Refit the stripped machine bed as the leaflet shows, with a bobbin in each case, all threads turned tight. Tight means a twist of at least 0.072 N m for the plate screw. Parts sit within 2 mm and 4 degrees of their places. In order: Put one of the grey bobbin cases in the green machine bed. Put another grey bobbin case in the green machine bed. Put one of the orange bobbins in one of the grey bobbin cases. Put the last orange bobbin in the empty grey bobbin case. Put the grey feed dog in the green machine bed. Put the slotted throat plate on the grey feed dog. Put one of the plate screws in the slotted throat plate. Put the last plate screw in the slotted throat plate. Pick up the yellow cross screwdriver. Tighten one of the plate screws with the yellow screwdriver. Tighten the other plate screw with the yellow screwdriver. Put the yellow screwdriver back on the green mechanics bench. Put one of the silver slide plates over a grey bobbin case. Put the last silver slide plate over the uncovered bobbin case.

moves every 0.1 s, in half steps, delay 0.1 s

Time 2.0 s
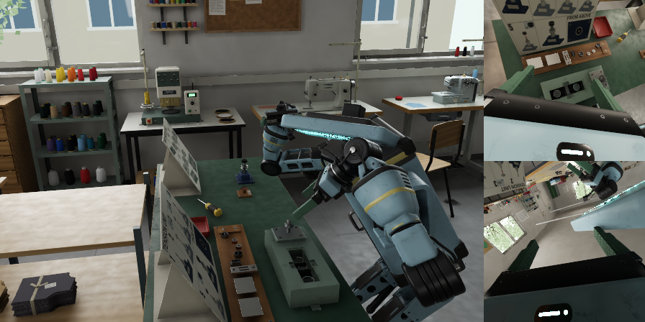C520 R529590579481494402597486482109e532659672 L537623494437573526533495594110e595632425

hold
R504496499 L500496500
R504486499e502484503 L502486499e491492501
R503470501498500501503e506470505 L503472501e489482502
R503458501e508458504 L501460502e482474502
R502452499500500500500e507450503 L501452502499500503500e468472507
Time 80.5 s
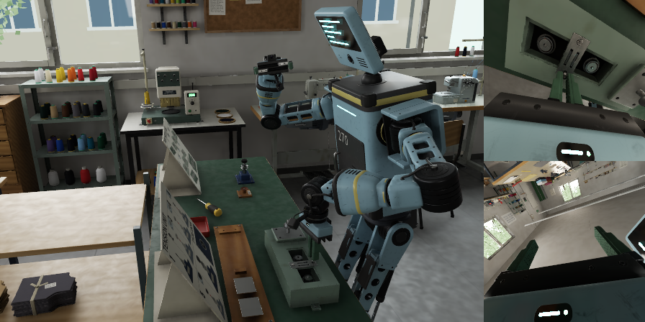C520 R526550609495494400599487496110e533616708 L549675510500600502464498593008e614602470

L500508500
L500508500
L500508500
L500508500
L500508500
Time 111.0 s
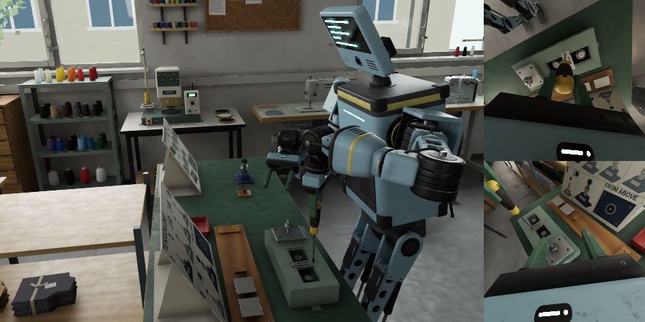C520 R526643563471555422406500535064e572669649 L549637510499600503437502423032e604588454

L500504498500616500500
L500504498500616500500
L500504498500616502500e495496503
L498504498500616502500
L498504498500616500500
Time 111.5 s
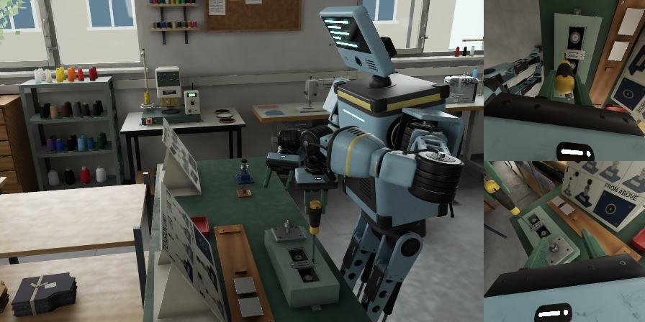C520 R526643563471555422406500535064e572669649 L549637510501600502402501521032e603588455

L498504498500616500500
L500504500500618502500
L500504500500618502500e498500500
L500504500500616502500
L500504500500616500500
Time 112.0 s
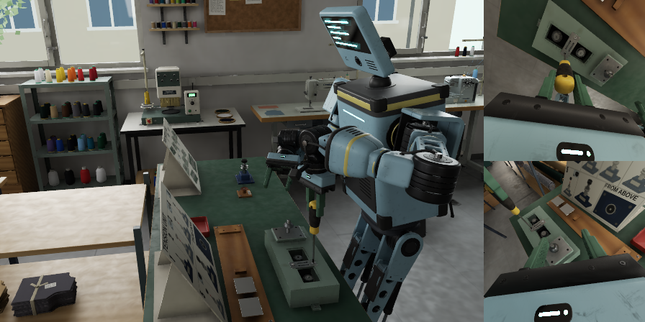C520 R526643563471555422406500535064e572669649 L549637510502600500474500596032e602589455

L498504498500616500500
L498504498502608500500e502500500
L500498498500568500500
L500494500500516502500
L498492500500458500500
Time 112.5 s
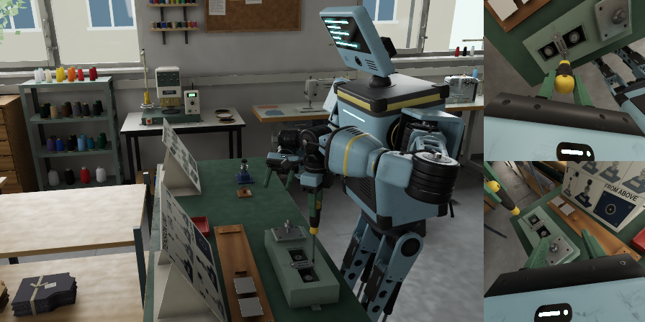C520 R526643563471555422406500535064e572669649 L549637510501600499554500584032e602589455

L498494500498412500500
L500498500498392500500
L500500500500388500500e504494499
L500500500500388500500
L500500500498390502500
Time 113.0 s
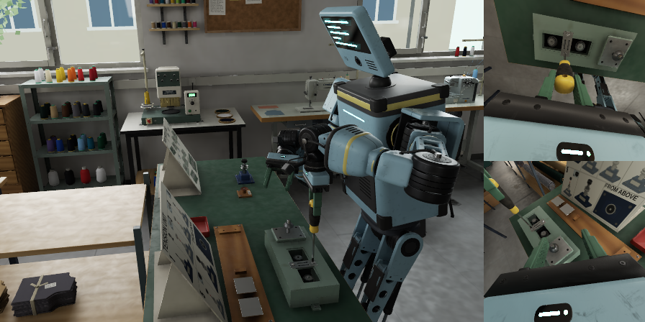C520 R526643563471555422406500535064e572669649 L549636510502600500470500595032e602589455

L500502500498388500500
L500500500500388500500e504494499
L500500500500388500500
L500500500500390500500
L500498500500388500500
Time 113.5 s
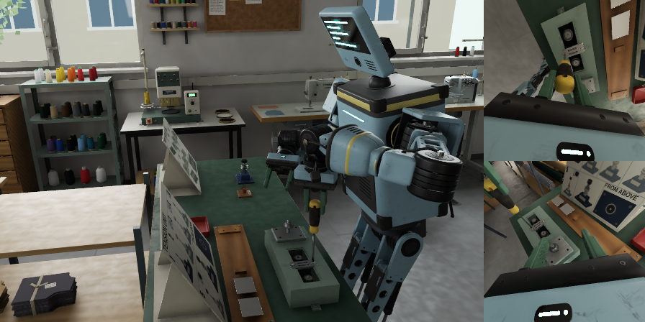C520 R526643563471555422406500535064e572669649 L549636510501600502402501520032e603588454

L500500500498388500500e504494499
L500500500498388500500
L500500500498388500500
L500500500500388500500e502494500
L500500500500388500500
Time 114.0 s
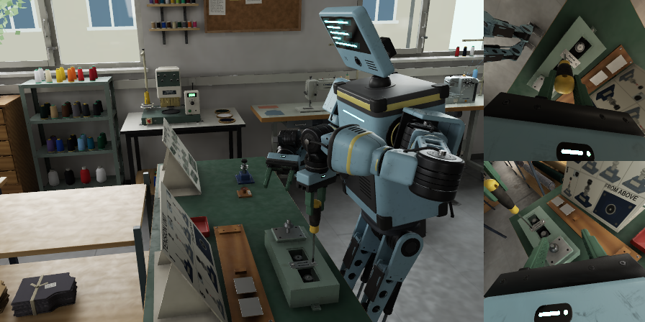C520 R526643563471555422406500535064e572669649 L549637510499600502435501424032e604587454

L500498500500388502500
L500500500498390500500
L500500500500388500500e498494502
L500500500500388500500
L500498500500388500500
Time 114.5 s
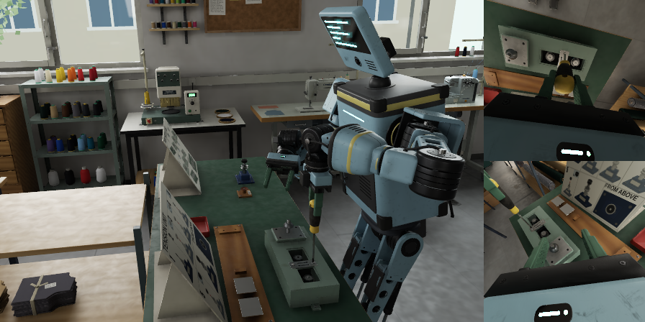C520 R526643563471555422406500535064e572669649 L549636510498600500536501407032e604586454

L500500500500394500500
L500500500500422500500e497492504
L500502500498456500500
L500506500500480502500
L500510500500494500500
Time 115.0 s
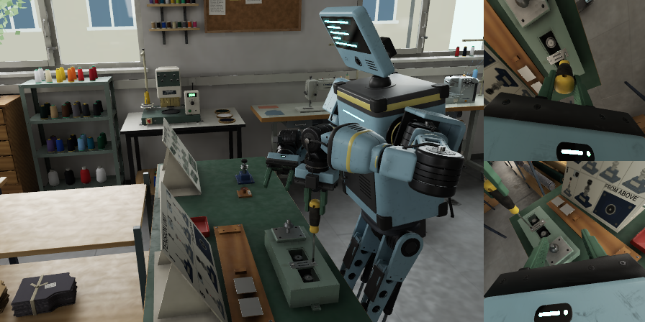C520 R526643563471555422406500535064e572669649 L549637510499600499588500453032e603586455

L500506500
L500504500
hold
hold
L500504500500550500500
L500504500500598500500
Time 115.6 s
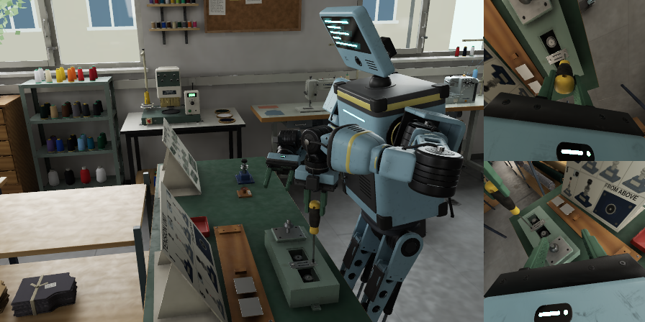C520 R526643563471555422406500535064e572669649 L549637510499600499587501450032e603586455

L500504498502614500500
L500504498502616500500e504500501
L500504500500616500500
L500504500500616500500
L500504498500618500500
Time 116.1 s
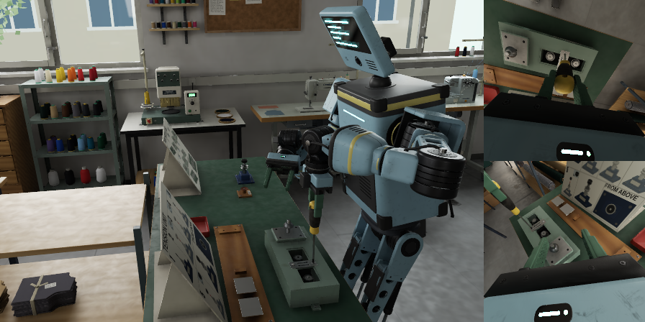C520 R526643563471555422406500535064e572669649 L549637510498600501497501400032e604587454

L500504498500616500500
L500504498500616500500e498500500
L500504498500616500500
L500504498498616502500
L500504498498616502500
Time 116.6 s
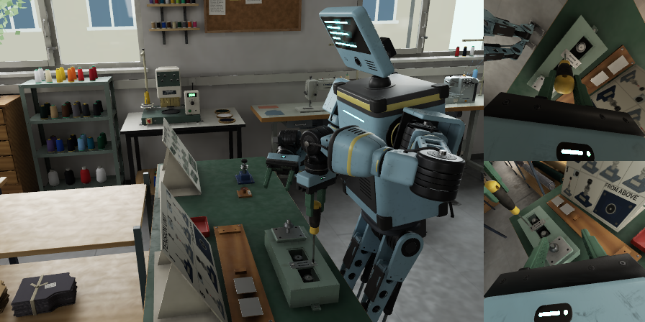C520 R526643563471555422406500535064e572669649 L549637510500600503410502456032e604588454

L498504498500616500500e496498501
L498504498500616500500
L500504498500616502500
L500504498500616502500
L498504498500616502500e498500502
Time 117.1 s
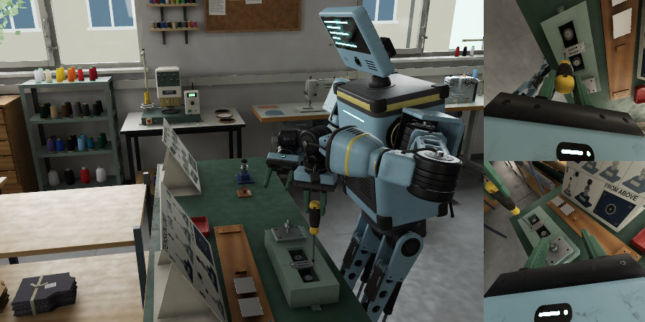C520 R526643563471555422406500535064e572669649 L549638510502600502420501560032e602589455

L498504500500618500500
L498504500500616500500
L500504498500616500500
L500504498502616500500e502500498
L500502498502608500500
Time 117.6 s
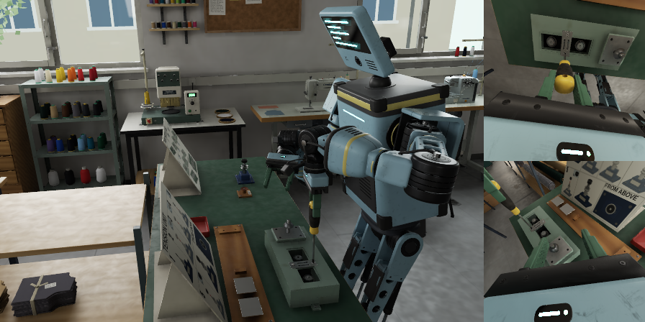C520 R526643563471555422406500535064e572669649 L549638510502600499517500599032e601589455

L500498498500568500500
L500494500500518502500
L500492500500456502500
L500494500498410500500
L500498500500392500500e500494502
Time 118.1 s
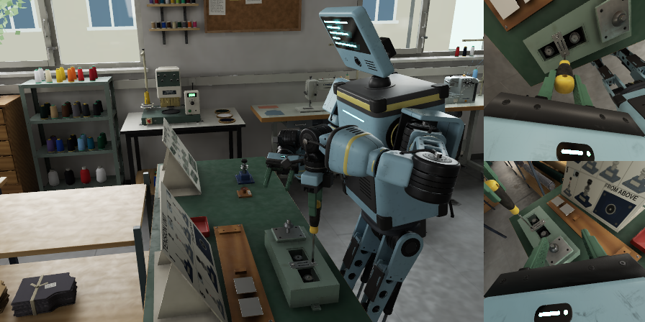C520 R526643563471555422406500535064e572669649 L549636510501600499532500595032e602589455

L498500500500388500500
L500500500500388500500
L500500500498390500500e502498498
L500500500498388500500
L500500500498388500500
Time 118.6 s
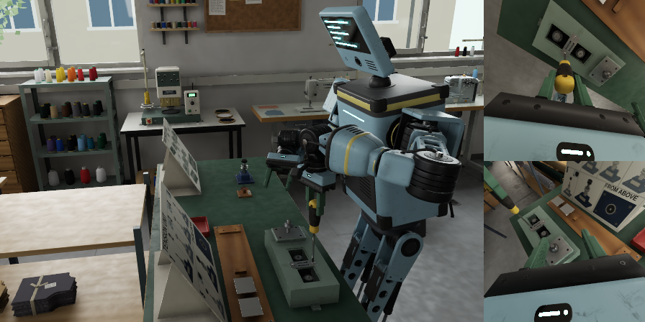C520 R526643563471555422406500535064e572669649 L549636510502600501433501574032e602588455

L500500500500388500500e506494499
L500500500500388502500
L498498500498388502500
L500500500500388500500
L500500500500388500500e504494499
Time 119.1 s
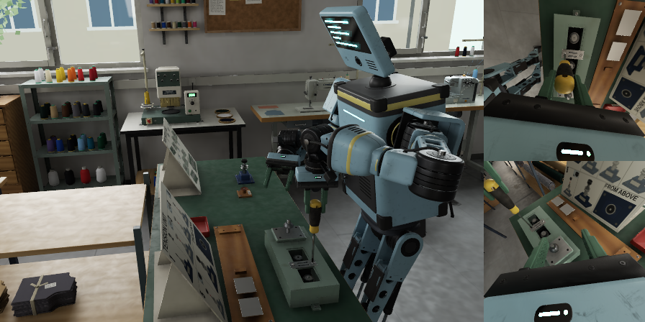C520 R526643563471555422406500535064e572669649 L549636510500600502403500477032e604588454

L500500500500388500500
L500500500500388500500
L500500500500388500500
L500500500500388500500e500490502
L500500500500388500500
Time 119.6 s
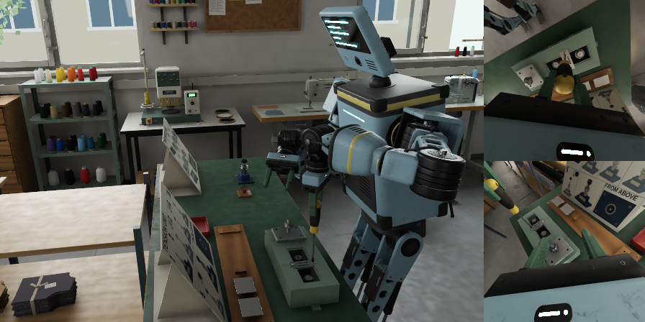C520 R526643563471555422406500535064e572669649 L549637510498600501473501404032e604587454

L500498500500388500500
L500500500500388500500
L500500500500388500500
L500500500498394500500e496492501
L500500500498422500500
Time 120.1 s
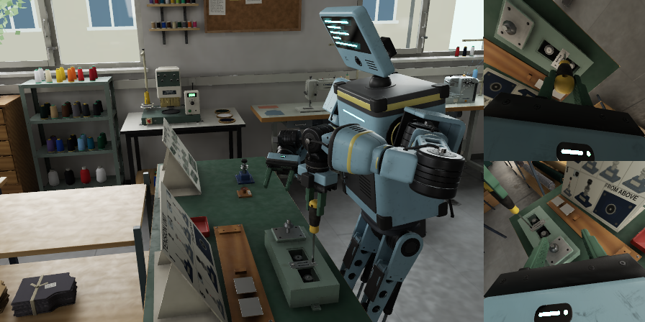C520 R526643563471555422406500535064e572669649 L549637510499600500571501430032e603586455

L500502500500456500500
L500506500500480500500
L500508500
L500506500
L500504500
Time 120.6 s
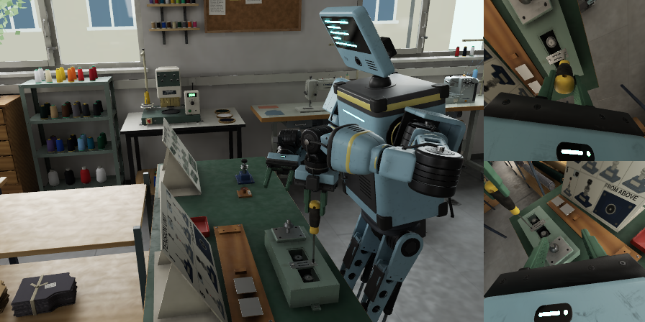C520 R526643563471555422406500535064e572669649 L549638510499600499589500454032e603586455

hold
hold
L500504498500548500500
L500504498502598500500
L502504500502614500500e507502497
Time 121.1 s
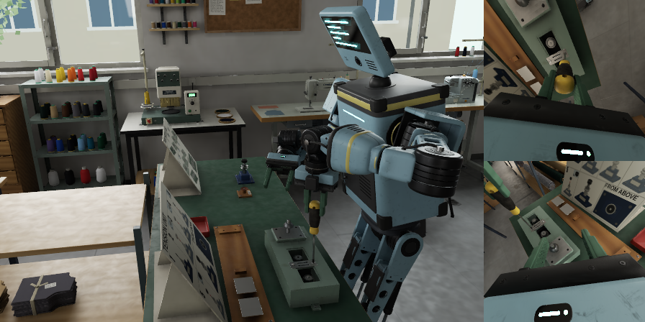C520 R526643563471555422406500535064e572669649 L549638510499600500575501434032e604587455

L502504500500616500500
L500504500500616500500
L500504498500616500500
L500504498500616500500e502500500
L500504498500616500500
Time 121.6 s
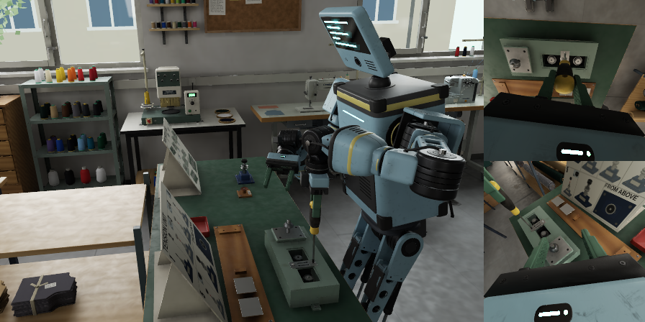C520 R526643563471555422406500535064e572669649 L549638510498600502476501403032e604587454

L500504498500618500500
L500504498500618500500
L500504498500616500500e496500501
L500504498498616500500
L500504498498616500500
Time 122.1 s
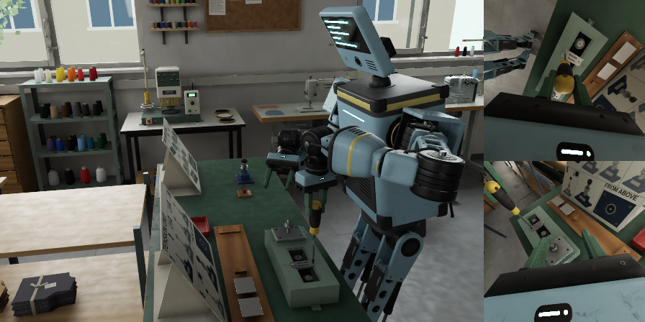C520 R526643563471555422406500535064e572669649 L549638510501600503403501477032e603588454

L500504498500616500500
L500504498500616500500e496500501
L500504498500616500500
L500504500500616500500
L498504500500618500500e496500501
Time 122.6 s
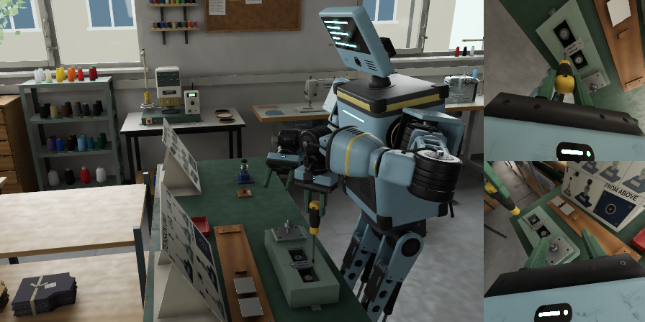C520 R526643563471555422406500535064e572669649 L549638510502600501435500576032e602589455

L498504498500616500500
L500504498502616500500
L500504498502616500500
L500504500500608500500e500500498
L500500500500568500500
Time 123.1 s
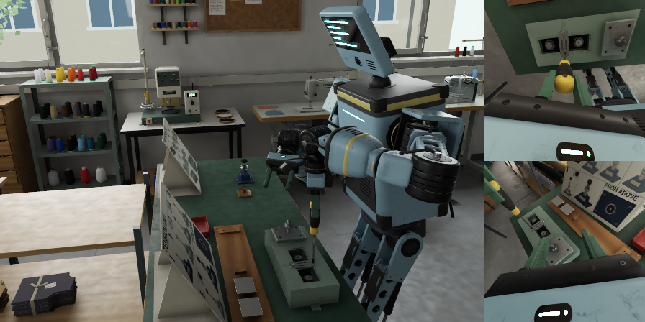C520 R526643563471555422406500535064e572669649 L549638510502600499537500593032e602589455

L500494498500516500500
L500492498500458502500
L500494500500412502500
L500500500500392500500
L500500500498388500500e500490502
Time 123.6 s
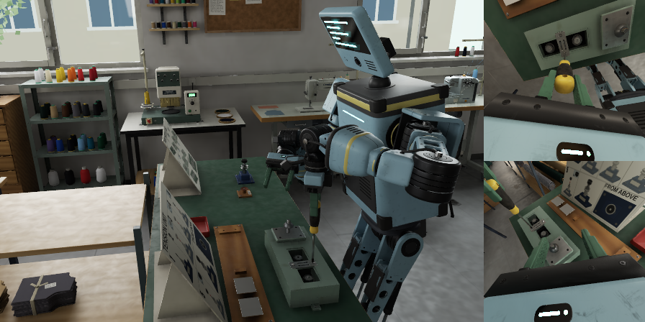C520 R526643563471555422406500535064e572669649 L549637510501600500512500599032e602589455

L500500500498388500500
L498498500500388500500
L500502500500390500500
L500500500498390500500
L500500500498388500500e504494499
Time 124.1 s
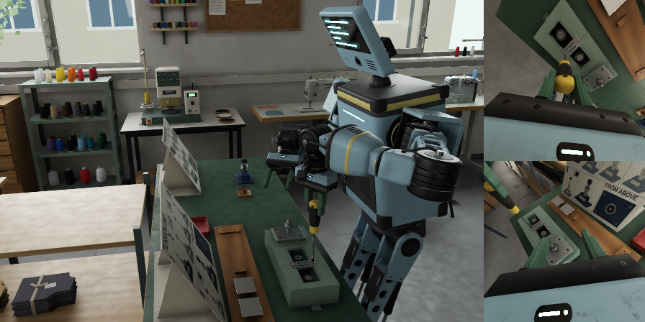C520 R526643563471555422406500535064e572669649 L549637510502600501419501559032e603588455

L500500500500388500500
L500500500500388502500
L500500500498388500500e502496498
L500498500500388500500
L500498502500388500500
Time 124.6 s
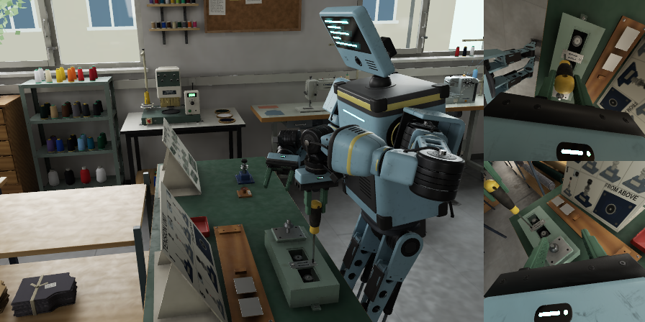C520 R526643563471555422406500535064e572669649 L549637510500600502410501457032e604587454

L500500500500388500500e502494500
L500502500498388500500
L500498500498390500500
L500498500500390500500
L500500500500388502500e502494500
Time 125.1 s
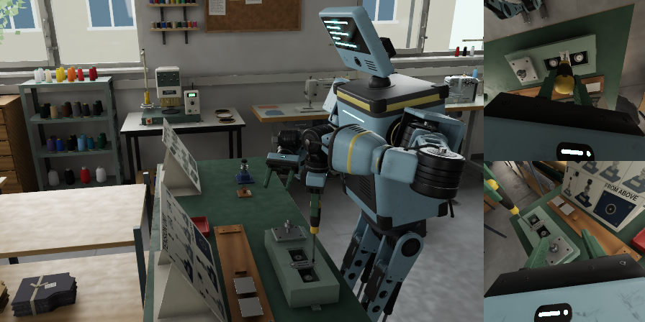C520 R526643563471555422406500535064e572669649 L549637510499600501494501400032e604587454

L500500500500388500500
L500500500500388500500
L500502500500394500500
L500500500498422500500e498494500
L500500500500454500500
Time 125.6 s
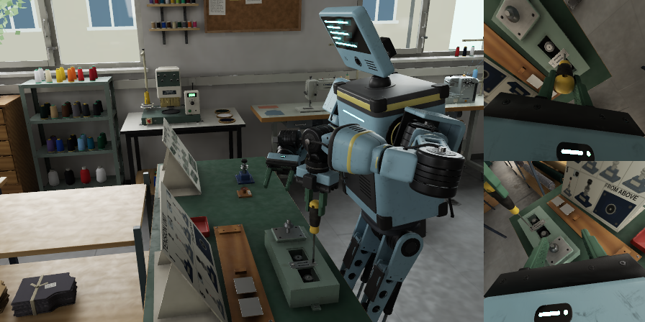C520 R526643563471555422406500535064e572669649 L549637510499600499582501442032e603585455

L500504502500480500500
L500510500500494500500
L500508500
hold
hold
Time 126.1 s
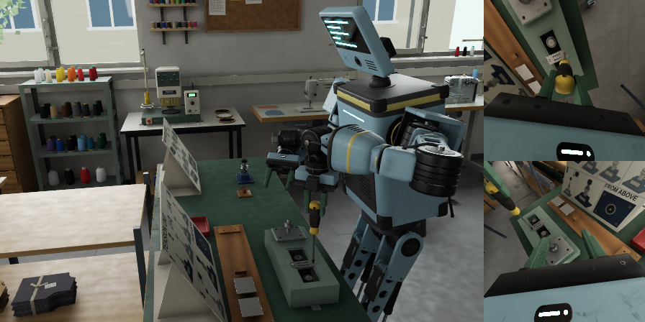C520 R526643563471555422406500535064e572669649 L549638510499600499589501455032e603586455

L500504500500550500500
L500504500500598500500
L500504500502614500500e504502499
L500504498502616500500
L500504500500618500500
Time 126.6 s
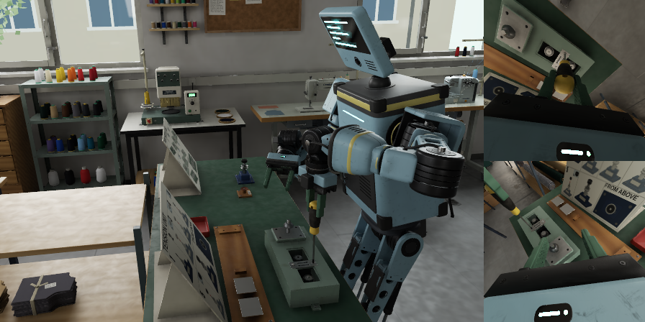C520 R526643563471555422406500535064e572669649 L549638510498600501530501405032e604586454

L500504500500616500500
L500504498500616500500e502500500
L500504498500616500500
L500504498500616500500
L498504498500618500500
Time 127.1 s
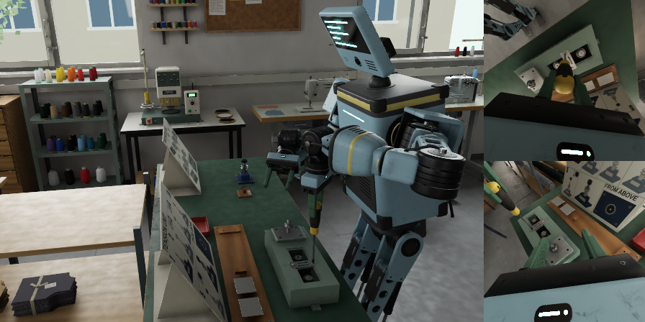C520 R526643563471555422406500535064e572669649 L549638510499600502429501430032e604587454

L498504498500616500500e498500502
L500504498500616500500
L500504498500616502500
L500504498500616500500
L498504500500616500500e494500501
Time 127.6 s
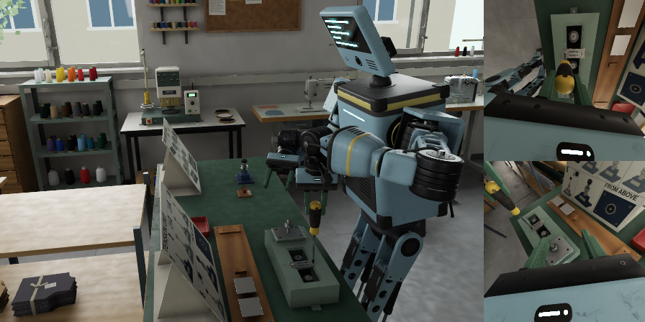C520 R526643563471555422406500535064e572669649 L549638510502600502405501531032e603588455

L500504500500616500500
L500504498500616502500
L500504498500618502500e498502500
L498504498500616500500
L498504500500616500500
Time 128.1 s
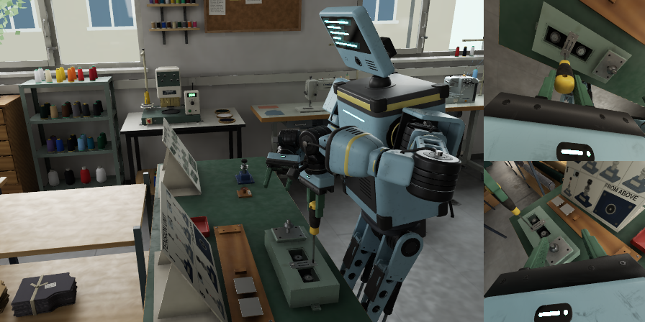C520 R526643563471555422406500535064e572669649 L549638510502600500485500599032e602588455

L500504498500614500500e502500500
L500504498502608500500
L500498498500568500500
L500494500500516500500
L500492500500456500500
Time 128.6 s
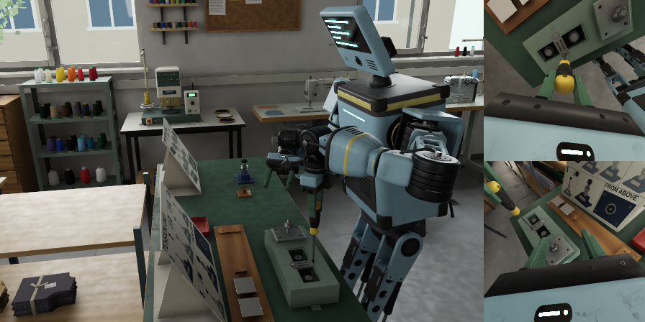C520 R526643563471555422406500535064e572669649 L549637510501600499553500585032e602589455

L498494500500410502500
L500498500498392500500e500494500
L500500500498390500500
L500500500500390500500
L500500500500388500500e504496499
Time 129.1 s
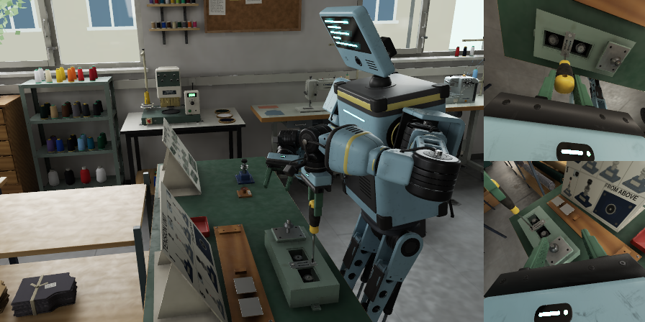C520 R526643563471555422406500535064e572669649 L549637510502600500460500592032e602588455

L500500500498386500500
L498500500498388500500
L498500500500388502500e504496499
L500500500500390502500
L502500500500388500500
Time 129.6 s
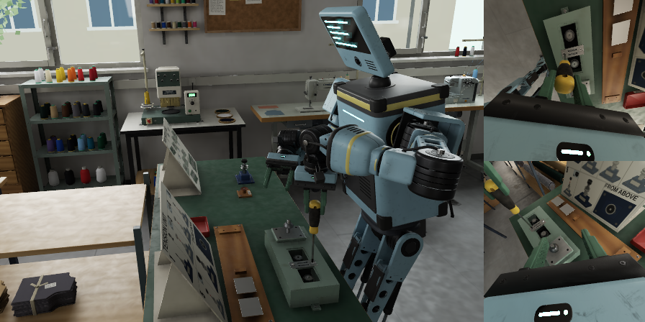C520 R526643563471555422406500535064e572669649 L549637510501600502400500509032e603587454

L500498500500388500500
L500500500498390500500e502492500
L500500500498388500500
L500498502500388500500
L500502500500388500500
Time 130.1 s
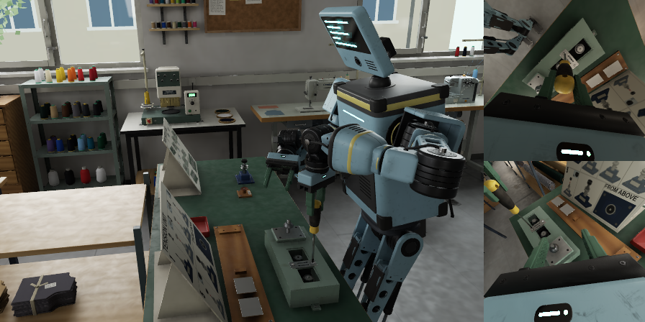C520 R526643563471555422406500535064e572669649 L549637510499600501444501417032e604587454

L500500500500388500500e502494500
L500500500500388500500
L500498500500388500500
L500500500500388500500e498494502
L500500500498388500500
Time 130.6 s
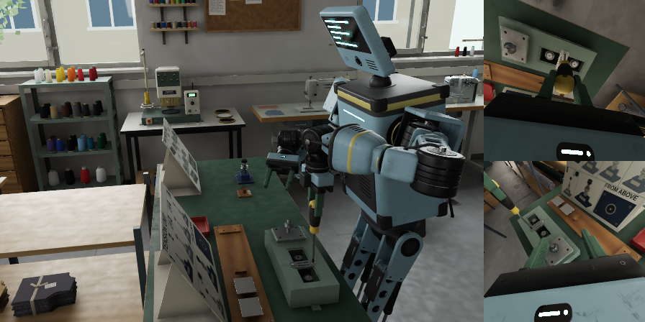C520 R526643563471555422406500535064e572669649 L549637510498600500546501411032e604585455

L500500500498394500500
L500500500500424502500
L500502500500454502500
L500506500500480500500
L500510500
